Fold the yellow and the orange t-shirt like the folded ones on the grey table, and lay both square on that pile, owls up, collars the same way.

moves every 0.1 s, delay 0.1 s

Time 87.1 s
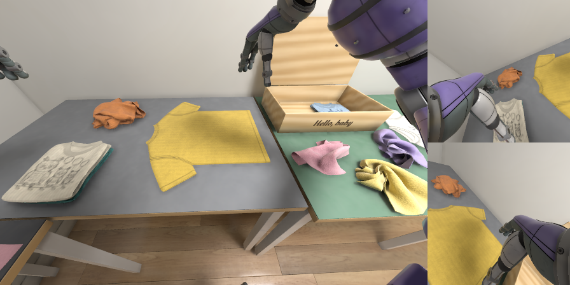C544 R527533348500600500462500592096t515488623i521606624m504606625r487607622e595526300 L413522304500600500538500408096t515512623i521394624m504394625r487393622e387510225 E477544

hold
E510508
E535528
E564551
E583566
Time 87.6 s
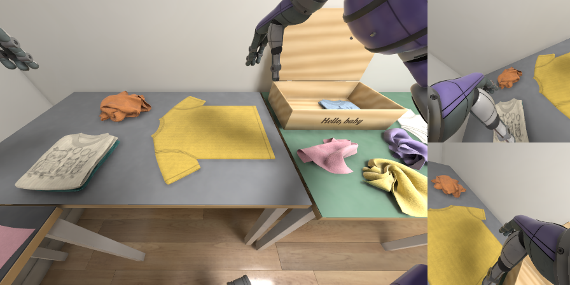C547 R536532346500600500468500595096t515488623i521606624m504606625r487607622e599525294 L419521311500600500532500405096t515512623i521394624m504394625r487393622e388509234 E481547

E580563
E555544
hold
hold
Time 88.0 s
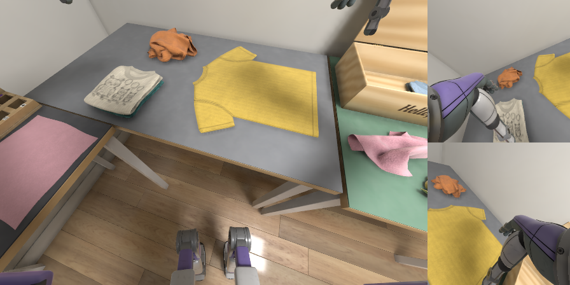C561 R570526334500600500498500600096t515488623i521606624m504606625r487607622e615519266 L448516335500600500502500400096t515512623i521394624m504394625r487393622e395504271 E499561

hold
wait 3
B500500499
B498500491
B496501475
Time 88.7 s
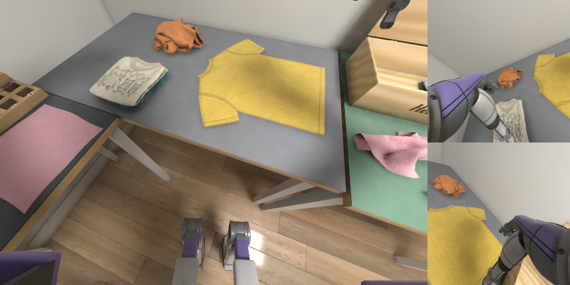C562 R572526333500600500500500600096t515488623i521606624m504606625r487607622e616519263 L450515336500600500500500400096t515512623i521394624m504394625r487393622e396504274 E500562

B493503458
B491504443
B489504435
B489504430
